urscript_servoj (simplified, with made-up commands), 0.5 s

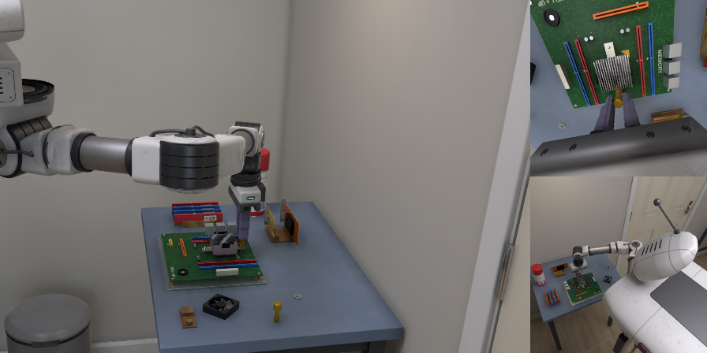R joints 57 97 -99 113 -87 79 -114, 696 -14 71, 0 0 -100, 20 98 0, 15. Torso joints 620. Base. Camera 99 -1207 725, 44 82 -36, 89 -46 6
servoj([1.0020, 1.6891, -1.7212, 1.9700, -1.5203, 1.3851, -1.9819])
rq_move(221)
set_torso([0.620])
set_base([0.000, 0.000, 0.0000])

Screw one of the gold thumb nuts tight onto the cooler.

servoj([0.9980, 1.7069, -1.7321, 1.9696, -1.5083, 1.3706, -0.8490])
rq_move(229)
set_base([0.000, 0.000, -0.0001])
